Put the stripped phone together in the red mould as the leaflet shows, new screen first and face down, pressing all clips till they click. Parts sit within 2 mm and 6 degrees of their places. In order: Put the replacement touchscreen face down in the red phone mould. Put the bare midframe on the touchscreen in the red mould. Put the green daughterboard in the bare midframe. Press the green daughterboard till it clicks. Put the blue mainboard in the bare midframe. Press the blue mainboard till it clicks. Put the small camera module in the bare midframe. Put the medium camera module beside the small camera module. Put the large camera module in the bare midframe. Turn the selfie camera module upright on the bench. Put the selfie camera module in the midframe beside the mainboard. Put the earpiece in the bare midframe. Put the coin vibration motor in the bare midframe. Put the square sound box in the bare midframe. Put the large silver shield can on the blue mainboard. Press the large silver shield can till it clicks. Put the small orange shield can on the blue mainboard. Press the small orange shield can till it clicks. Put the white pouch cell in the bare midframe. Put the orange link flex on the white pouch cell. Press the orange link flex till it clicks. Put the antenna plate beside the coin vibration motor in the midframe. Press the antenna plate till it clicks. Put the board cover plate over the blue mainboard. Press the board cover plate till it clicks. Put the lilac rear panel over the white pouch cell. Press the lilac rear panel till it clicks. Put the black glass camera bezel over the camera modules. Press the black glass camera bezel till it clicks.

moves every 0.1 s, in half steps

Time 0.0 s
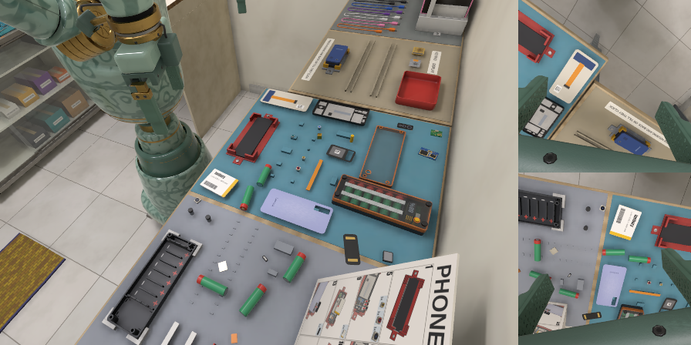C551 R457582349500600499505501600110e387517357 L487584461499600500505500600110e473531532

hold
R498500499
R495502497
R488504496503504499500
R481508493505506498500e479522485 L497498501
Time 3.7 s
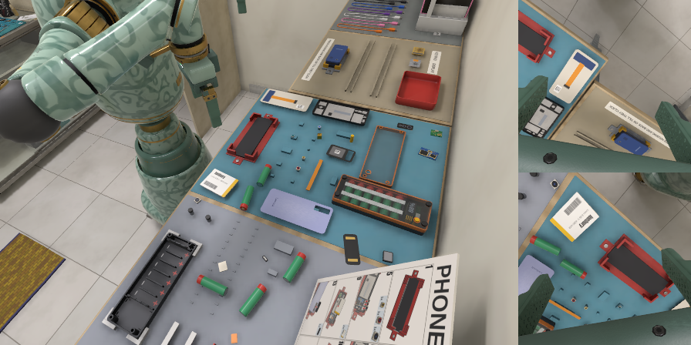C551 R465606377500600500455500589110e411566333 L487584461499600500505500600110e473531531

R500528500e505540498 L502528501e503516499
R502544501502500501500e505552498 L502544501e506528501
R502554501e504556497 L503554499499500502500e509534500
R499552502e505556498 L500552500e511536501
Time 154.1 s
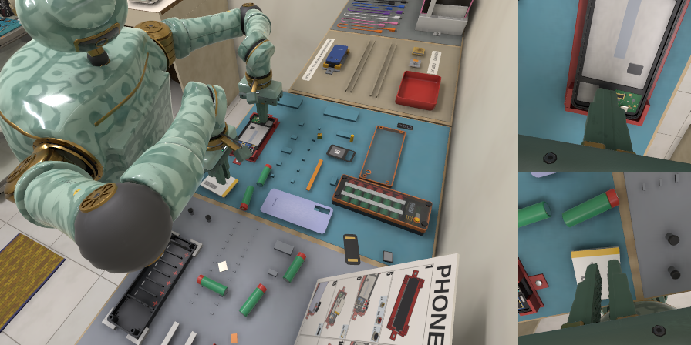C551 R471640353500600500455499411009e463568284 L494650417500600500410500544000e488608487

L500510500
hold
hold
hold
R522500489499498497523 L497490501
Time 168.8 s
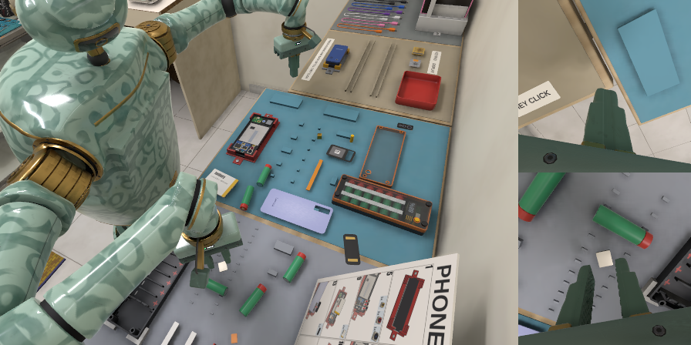C551 R470645305500600500404500472023e424583250 L520640456500600500408500460000e470599506

R499510502
R499510502
R499510502
R499510502
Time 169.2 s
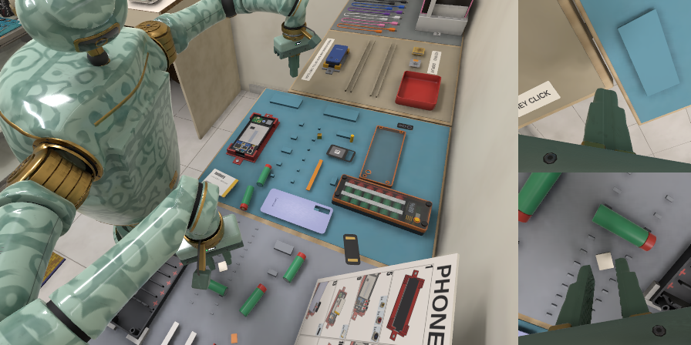C551 R471648305500600500404500472023e425584250 L520640456500600500408500460000e470599506

R499510502
R499512502e502498501
R499512502
R499510502
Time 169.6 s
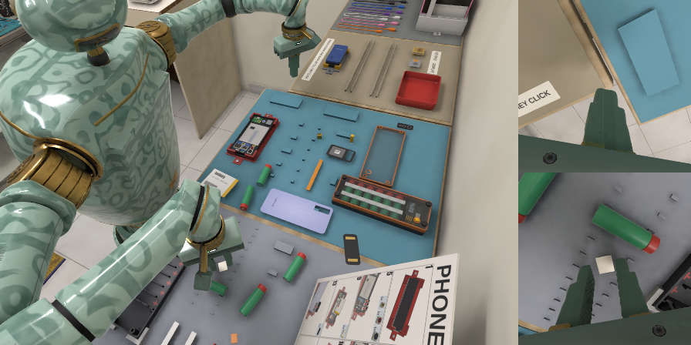C551 R471651306500600500404500472023e425584251 L520640456500600500408500460000e470599506

R499510502
R499510502
R497510501
R497510501
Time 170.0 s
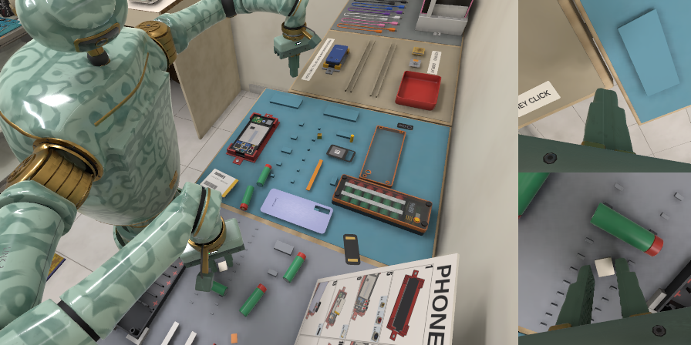C551 R470653306500600500404500472023e426585251 L520640456500600500408500460000e470599506

R500510500
R500510500
R500510500
R500510500
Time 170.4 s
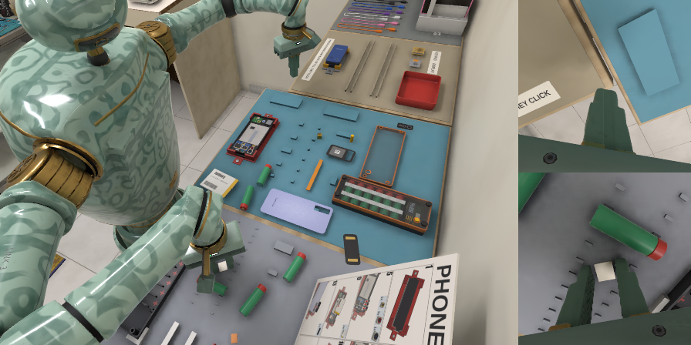C551 R471655306500600500404500472023e427586251 L520640456500600500408500460000e470599506

R500500500
hold
hold
hold
hold
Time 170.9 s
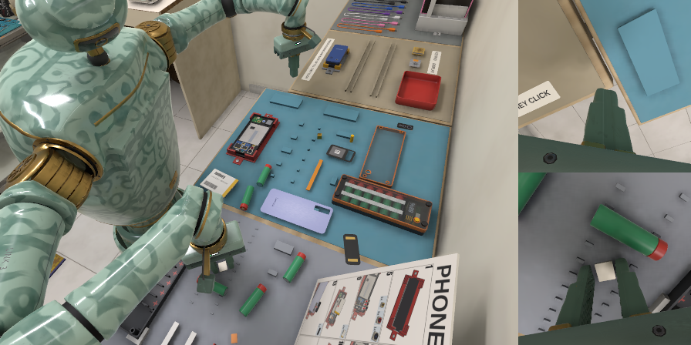C551 R471655306500600500404500472023e427586251 L520640456500600500408500460000e470599506

hold
R497500501
R495500502500502500497
R495500502500502500496
hold
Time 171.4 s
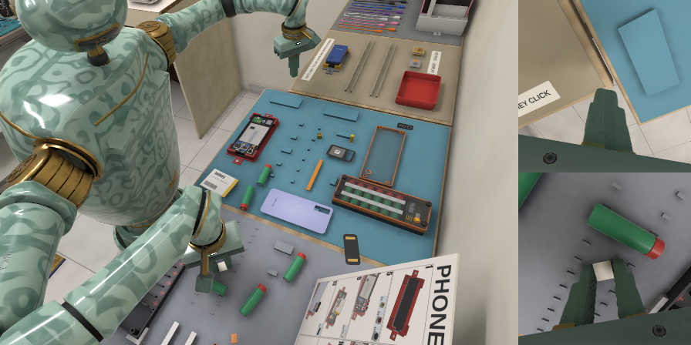C551 R470655306500600500404500473019e427586251 L520640456500600500408500460000e470599506

R500500500500500500497
hold
R500500500501500498497
hold
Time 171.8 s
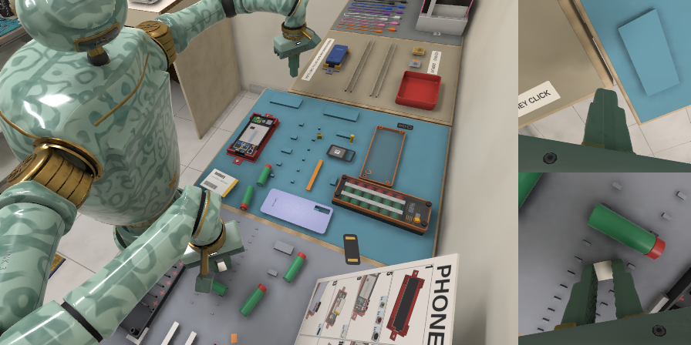C551 R470655306500600500404500473017e426586251 L520640456500600500408500460000e470599506

hold
R500476500500500500496
R499450502500500500508
R500438518499496502500
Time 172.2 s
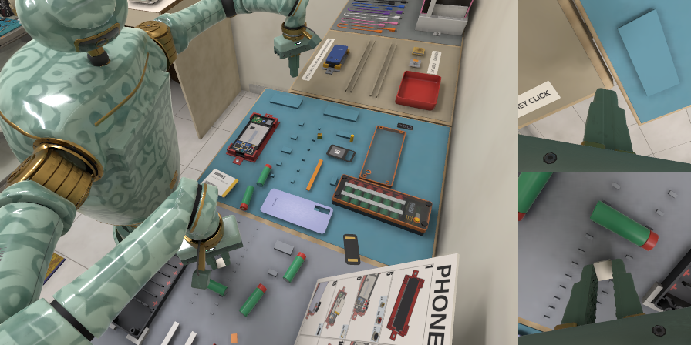C551 R470648306501600500404501473017e425584251 L520640456500600500408500460000e470599506

R501444538499490502500
R504464572500480500500
R506484599502472501500
R506498615502468501500
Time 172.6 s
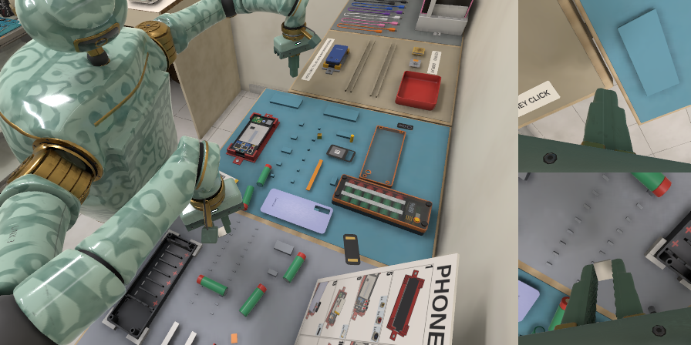C551 R471642323500600499409500458017e437576258 L520640456500600500408500460000e470599506

R506500620502466501500e602466581
R504502621503466499500e596472594
R504500621503466499500
R506500620503468499500
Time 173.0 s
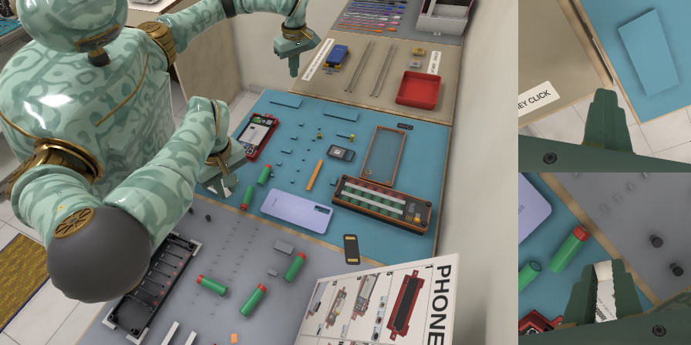C551 R473642344500600499420499439017e458569277 L520640456500600500408500460000e471600506

R506500620504468500500
R505500619504466500500
R506500620503466499500
R507500618503468499500
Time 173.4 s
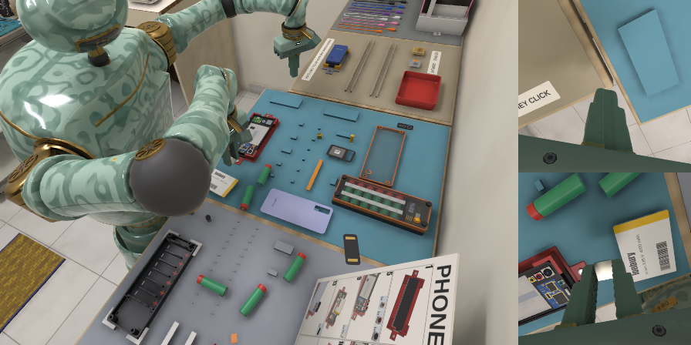C551 R475642372500600499439499420017e471569300 L520640456500600500408500460000e471599506

R506502613503468499500
R504508594503474499500
R505516570503480499500
R503526542503488499500
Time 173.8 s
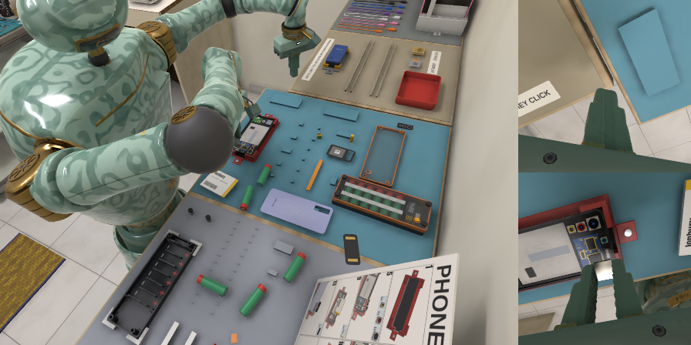C551 R476644389500600500453499412017e477573319 L520640456500600500408500460000e471599506

R502530519
R500520504
R499508502
hold
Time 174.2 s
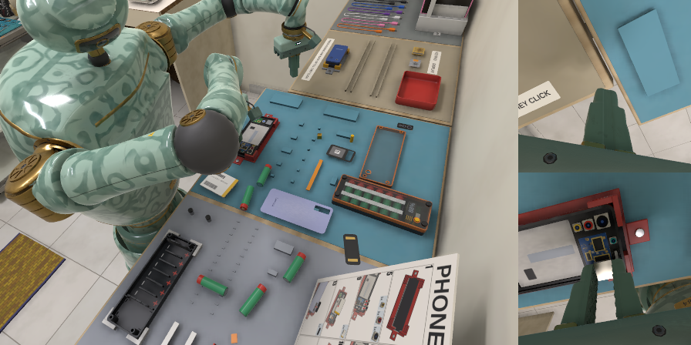C551 R477648391500600500455500411017e478577321 L520640456500600500408500460000e470599506

R500500500
hold
R500504500
R500510500498500499500
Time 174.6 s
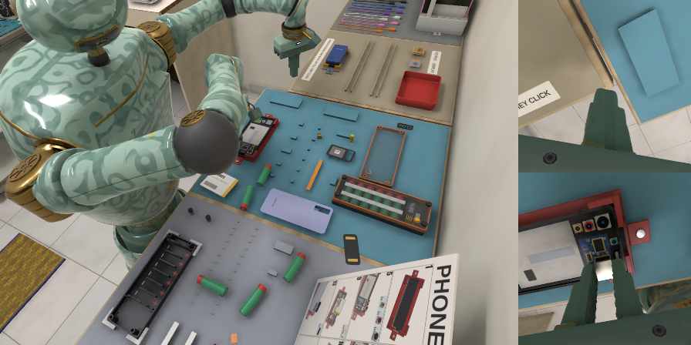C551 R477649391500600500455500411017e478577321 L520640456500600500408500460000e470599506

R500512500
R500508500
R499504502
R500500500500500500510
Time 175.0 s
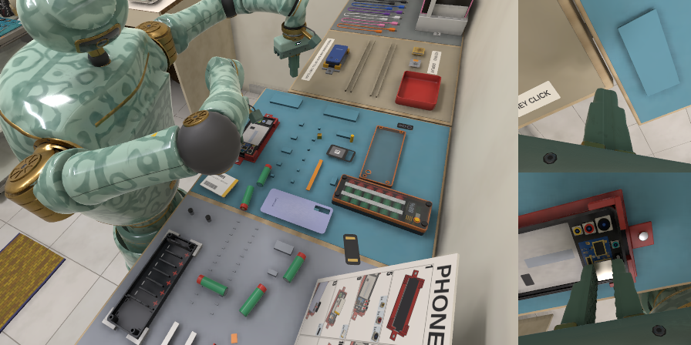C551 R477651391500600500455500411017e479578322 L520640456500600500408500460000e470600506

R498500499500500500503
R497500496500498500497
hold
hold
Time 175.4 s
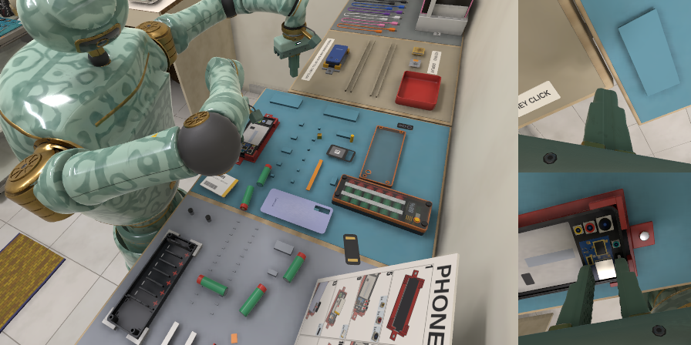C551 R477651392500600500455500410023e479578322 L520640456500600500408500460000e470599506

R498498499498500499497
hold
R500498500500500500500
R500500500
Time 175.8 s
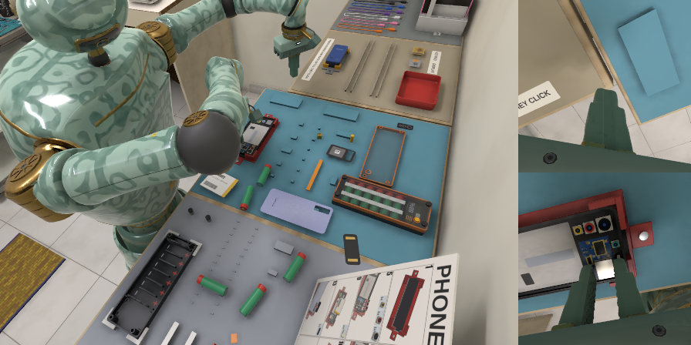C551 R477651392500600500455500410020e479578322 L520640456500600500408500460000e470599506

hold
R498498499
R498494499
R498490499500500500480
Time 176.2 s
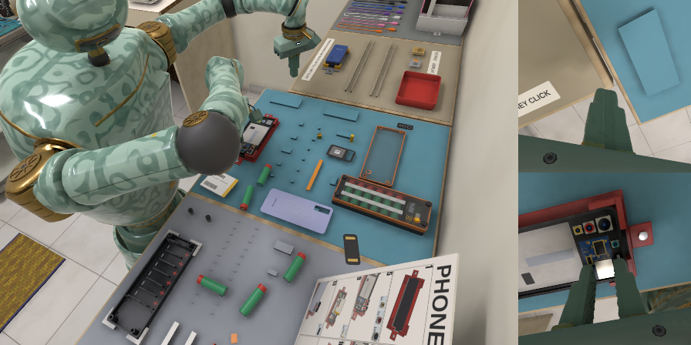C551 R477650391500600500455500410020e479578322 L520640456500600500408500460000e470599506

R498492499
hold
hold
hold
R500504500
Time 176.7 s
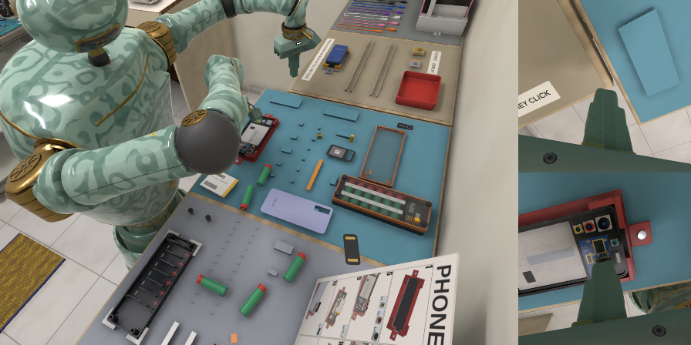C551 R477649391500600500455500410000e478577322 L520640456500600500408500460000e470600506

R500510500
R498514499
R498512499
R498514499
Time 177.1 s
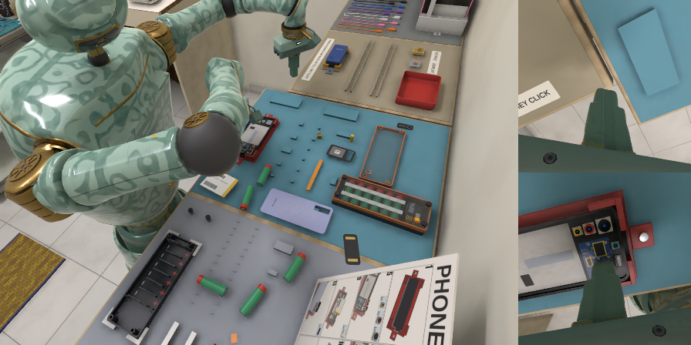C551 R477651391501600500455500411000e479579322 L520640456500600500408500460000e470599506

R498516499
R498518499
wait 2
R498494499
R498470495501502503521
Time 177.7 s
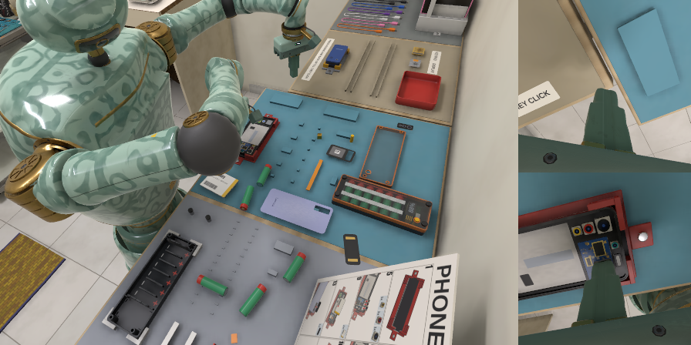C551 R477650391500600500455500411000e479578322 L520640456500600500408500460000e471600506

R501452476502506501500
R501452449500510500500
R505468420500518500500
R507486398500522500500
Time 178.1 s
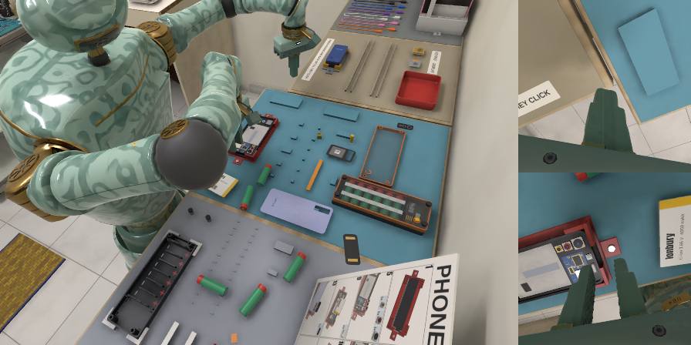C551 R478642379500600501447501415021e475572311 L520640456500600500408500460000e470599506

R508494387498524499500
R507496385497526501500
R507496385497526501500
R507498385497524501500
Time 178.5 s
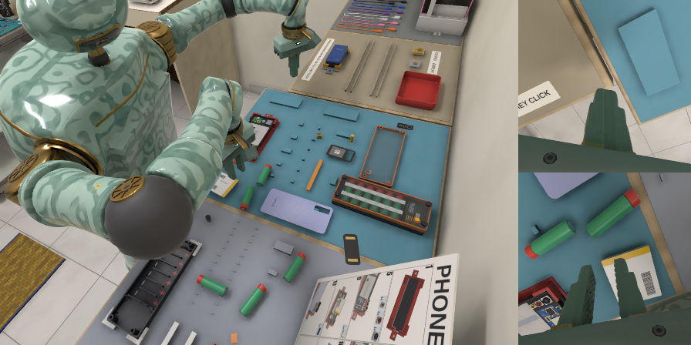C551 R479641355500600501432501426021e467572288 L520640456500600500408500460000e470600506

R509496386497524501500
R508496383497526501500e429508410
R508496383498526499500e420508414
R507498385498524499500
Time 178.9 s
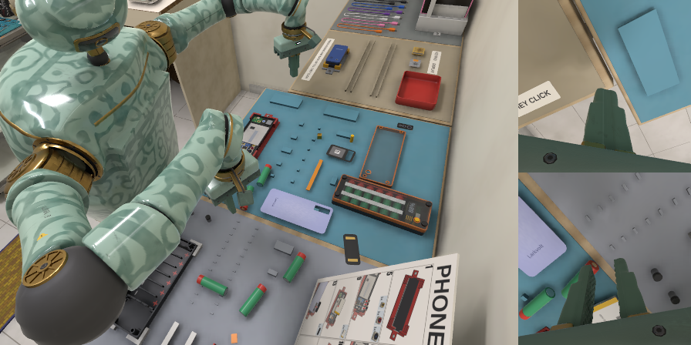C551 R480640334500600501421501438021e452574268 L520640456500600500408500460000e470599506

R507498385497524501500
R508498383497526501500
R508498383498526499500
R508498383498526499500
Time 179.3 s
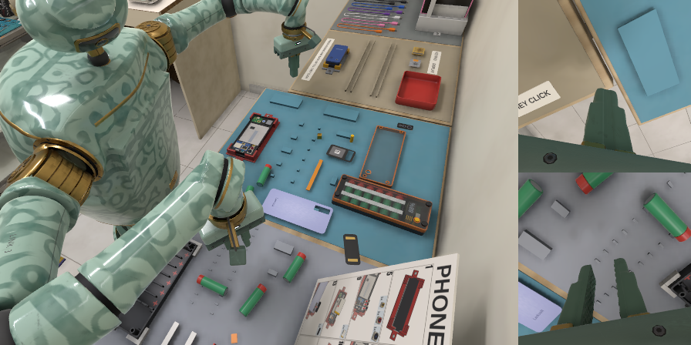C551 R481640307501600501411501455021e434579255 L520640456500600500408500460000e470599506

R508498383497526501500
R507498385497526501500
R508498387497524501500
R507500394498522499500
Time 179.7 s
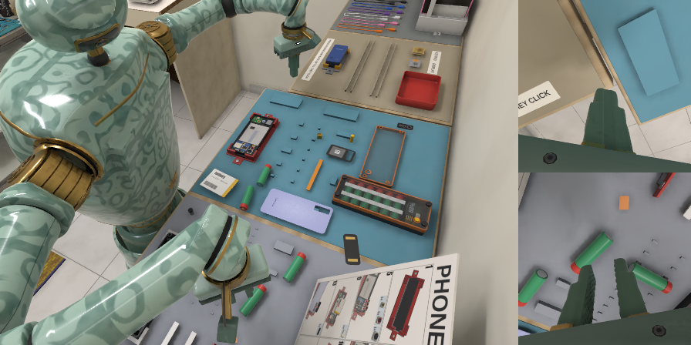C551 R483640284500600501404500472021e421586249 L520640456500600500408500460000e470599506

R501506415498518499500
R493512438497512501500
R485520463497506501500
R480526478
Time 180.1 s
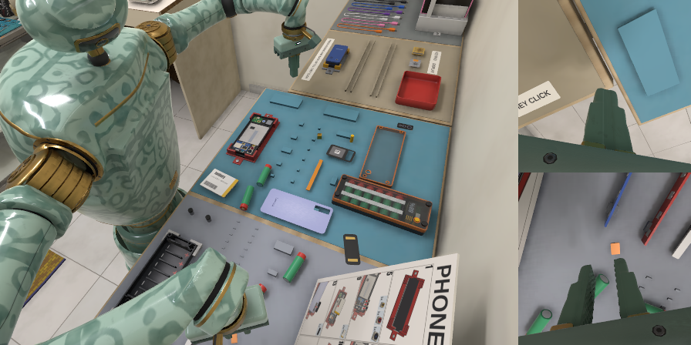C551 R481643273500600500402500479021e414590247 L520640456500600500408500460000e470599506

R478528486
R480526490
R488516494
R495506497
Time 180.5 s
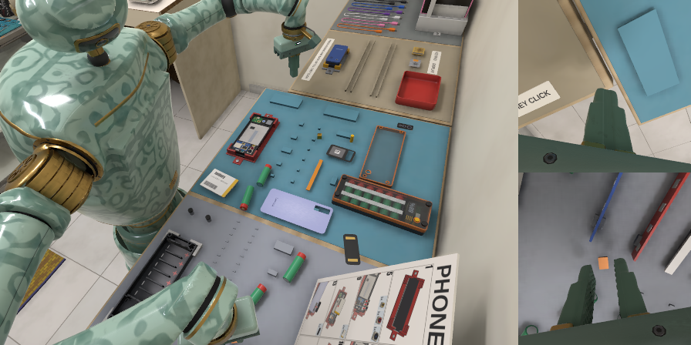C551 R477648271500600500402500479021e410593246 L520640456500600500408500460000e470599506

hold
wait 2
R499504502500504500500
R499508502500506500500
R501510503500508500500
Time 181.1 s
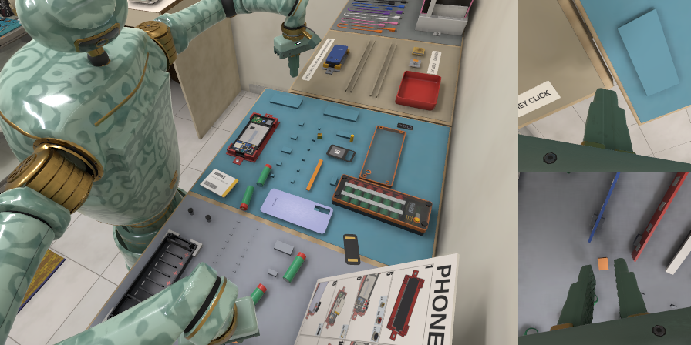C551 R477649271500600500402500481021e410593246 L520640456500600500408500460000e470599506

R501510503500508500500
R499510502500508500500
R498510504500508500500
R500510504500508500500
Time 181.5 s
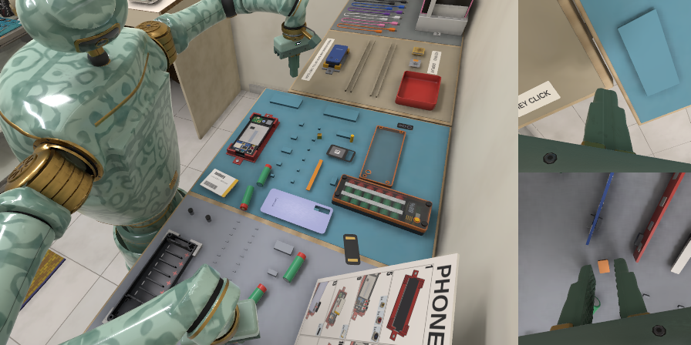C551 R478651271500600500401500487021e410594246 L520640456500600500408500460000e470599506

R501510503500506500500e503494499
R501510503501506498500
R499510502501506498500
R499512502500504500500
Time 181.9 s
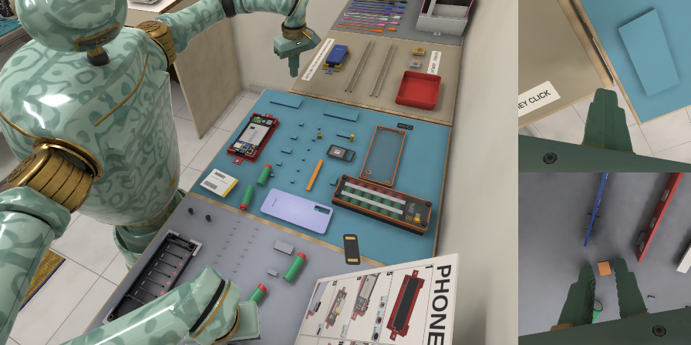C551 R478654272500600500400500492021e410593246 L520640456500600500408500460000e470599506

R499512502
R499510502
R500498500
hold
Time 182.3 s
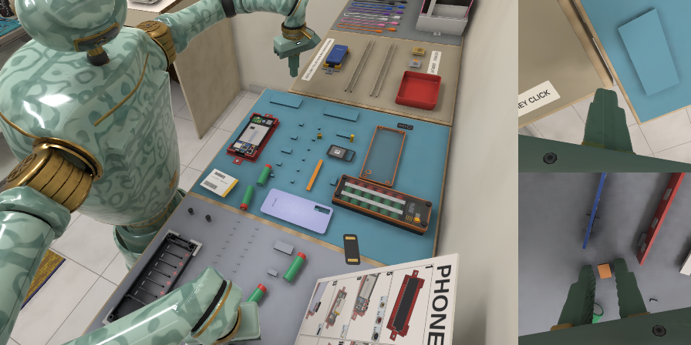C551 R478655272500600500400500493021e411593247 L520640456500600500408500460000e470599506

hold
R497500501
hold
hold
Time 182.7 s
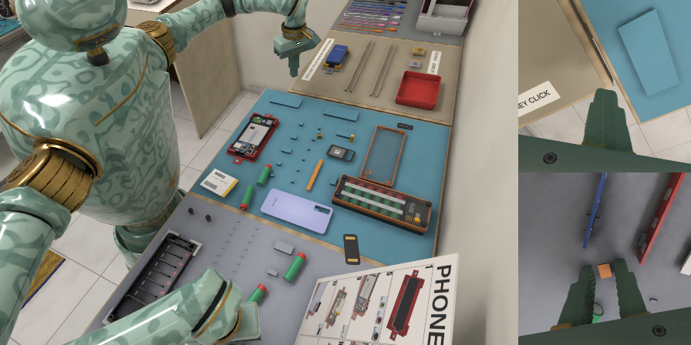C551 R478655272500600500400500492021e411593247 L520640456500600500408500460000e470599506

R497500501500502500500
R497500501500502500497
hold
R498500499500500500497
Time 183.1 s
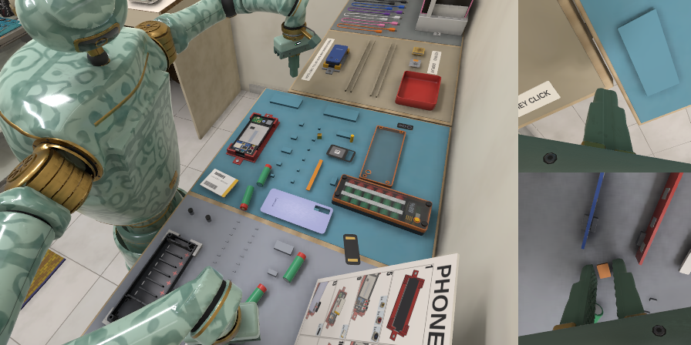C551 R478655272500600500400500493018e411593247 L520640456500600500408500460000e470599506

hold
R500500500500500500497
hold
R500500500500500500497
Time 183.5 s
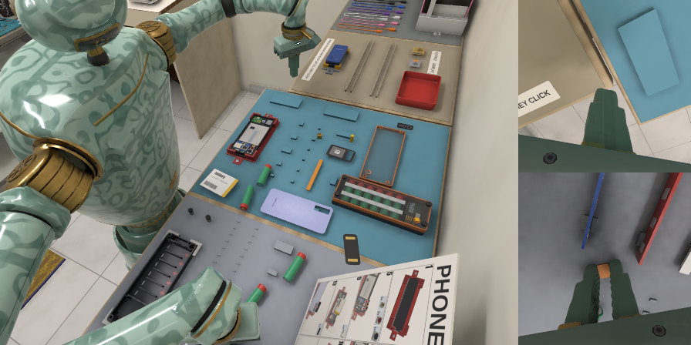C551 R478655272500600500400500493012e411593247 L520640456500600500408500460000e470599506

hold
hold
hold
R499484502
R502470505
